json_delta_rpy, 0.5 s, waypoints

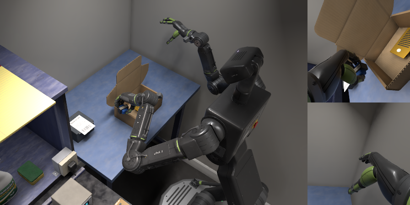R 613 -281 344, 75 18 -63, 66 -28 70, 96, tips 15 -12 123, 21 106 124, 4 106 125, -13 107 122, -28 104 102. L 517 156 131, 26 24 -94, -95 25 -20, 39, tips 15 -20 124, 21 -74 125, 4 -75 126, -12 -68 122, -28 -69 109. Base. Camera -202 971 1294, 39 -58 -71, -78 -62 9

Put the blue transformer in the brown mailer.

{"right": {"position": {"x": 0.1, "y": -1.3, "z": -0.3}, "rotation": {"roll": 0.1, "pitch": 0.0, "yaw": 0.0}, "thumb": {"thumb_x": -0.1, "thumb_y": 0.0, "thumb_z": 0.0}, "index": {"index_x": 0.0, "index_y": -0.1, "index_z": 0.0}, "ring": {"ring_x": 0.0, "ring_y": -0.1, "ring_z": 0.0}}, "left": {"position": {"x": 1.4, "y": -74.9, "z": -49.7}, "rotation": {"roll": -1.2, "pitch": 5.5, "yaw": 0.6}, "grip": 0.25, "thumb": {"thumb_x": 0.9, "thumb_y": -24.8, "thumb_z": -6.9}, "index": {"index_x": -1.1, "index_y": 15.8, "index_z": -4.0}, "middle": {"middle_x": -0.5, "middle_y": 10.0, "middle_z": -3.2}, "ring": {"ring_x": 0.1, "ring_y": 0.2, "ring_z": 0.0}, "little": {"little_x": 0.1, "little_y": 0.2, "little_z": 0.0}}, "base": {"forward": 0.1, "left": -0.1, "turn_left": 0.0}}
